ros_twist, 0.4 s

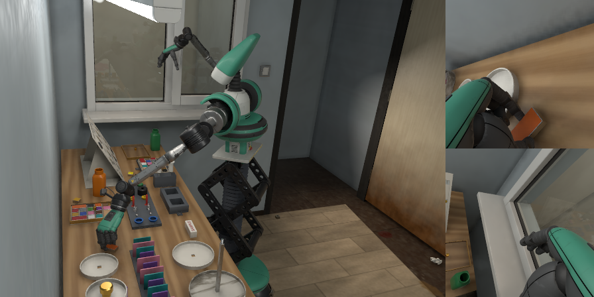R 499 -201 522, 0 0 -100, 100 -1 0, 96, tips 15 -12 123, 21 106 124, 4 106 125, -12 107 121, -28 104 102. L 221 795 18, -14 2 -99, -18 -98 1, 15, tips 14 -24 124, 15 -63 125, 6 -44 70, -10 -40 62, -21 -40 56. Base. Camera -533 1856 933, 28 -89 -36, -94 -34 9

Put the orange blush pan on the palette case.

right_twist: {linear: {x: 0.000, y: 0.000, z: 0.000}, angular: {x: 0.00, y: 0.00, z: 0.00}}
right_gripper: {position: 0.096}
right_thumb: {thumb_x: 0.000, thumb_y: 0.000, thumb_z: 0.000}
right_index: {index_x: 0.000, index_y: 0.000, index_z: 0.000}
right_middle: {middle_x: 0.000, middle_y: 0.000, middle_z: 0.000}
right_ring: {ring_x: 0.000, ring_y: 0.000, ring_z: 0.000}
right_little: {little_x: 0.000, little_y: 0.000, little_z: 0.000}
left_twist: {linear: {x: 0.006, y: -0.009, z: 0.051}, angular: {x: 0.01, y: 0.00, z: -0.01}}
left_gripper: {position: 0.000}
left_thumb: {thumb_x: 0.000, thumb_y: 0.000, thumb_z: 0.000}
left_index: {index_x: 0.000, index_y: 0.000, index_z: 0.000}
left_middle: {middle_x: 0.000, middle_y: 0.000, middle_z: -0.008}
left_ring: {ring_x: 0.000, ring_y: -0.001, ring_z: -0.008}
left_little: {little_x: -0.001, little_y: 0.000, little_z: -0.003}
cmd_vel: {linear: {x: 0.000, y: 0.000}, angular: {z: 0.000}}
